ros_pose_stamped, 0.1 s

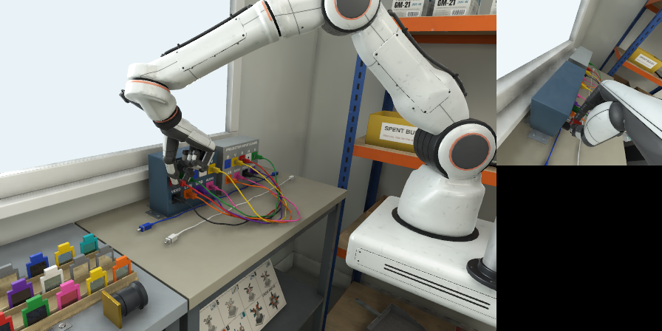R 635 224 121, 17 -1 -99, -6 -100 -1, 1, tips 22 51 176, 23 82 178, 10 64 89, -15 62 79, -31 60 72. Base. Camera 6 783 427, 56 -77 -30, -79 -61 6
pose: {position: {x: 0.6351, y: 0.2235, z: 0.1208}, orientation: {x: -0.996, y: 0.032, z: -0.084, w: 0.000}}
gripper: {position: 0.0006}
thumb: {thumb_x: 0.0219, thumb_y: 0.0511, thumb_z: 0.1761}
index: {index_x: 0.0225, index_y: 0.0817, index_z: 0.1779}
middle: {middle_x: 0.0097, middle_y: 0.0642, middle_z: 0.0889}
ring: {ring_x: -0.0147, ring_y: 0.0616, ring_z: 0.0789}
little: {little_x: -0.0314, little_y: 0.0596, little_z: 0.0717}
base: {forward: 0.0000, left: 0.0000, turn_left: 0.000}

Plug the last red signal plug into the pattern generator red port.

pose: {position: {x: 0.6407, y: 0.2243, z: 0.1207}, orientation: {x: -0.996, y: 0.032, z: -0.085, w: 0.001}}
gripper: {position: 0.0000}
thumb: {thumb_x: 0.0239, thumb_y: 0.0606, thumb_z: 0.1739}
index: {index_x: 0.0235, index_y: 0.0718, index_z: 0.1749}
middle: {middle_x: 0.0095, middle_y: 0.0641, middle_z: 0.0885}
ring: {ring_x: -0.0143, ring_y: 0.0615, ring_z: 0.0792}
little: {little_x: -0.0306, little_y: 0.0593, little_z: 0.0723}
